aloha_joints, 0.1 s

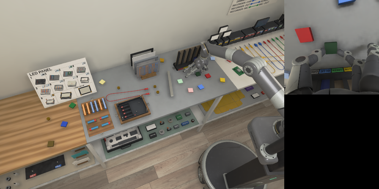R joints -29 67 -1 51 -18 73 -92, 708 355 25, 0 1 -100, -17 98 1, 36, tips 0 -31 176, 30 113 166, 0 27 177, -30 113 167. Torso joints 794. Base. Camera -352 885 1334, 54 -2 -84, -4 -100 0
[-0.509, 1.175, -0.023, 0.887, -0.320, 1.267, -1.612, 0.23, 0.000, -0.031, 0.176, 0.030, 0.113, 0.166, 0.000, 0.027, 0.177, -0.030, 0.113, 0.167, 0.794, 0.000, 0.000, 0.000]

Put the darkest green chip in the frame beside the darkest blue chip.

[-0.507, 1.100, -0.014, 0.985, -0.310, 1.183, -1.602, 0.14, 0.000, -0.026, 0.174, 0.030, 0.105, 0.171, 0.000, 0.021, 0.175, -0.030, 0.111, 0.168, 0.794, 0.000, 0.000, 0.000]
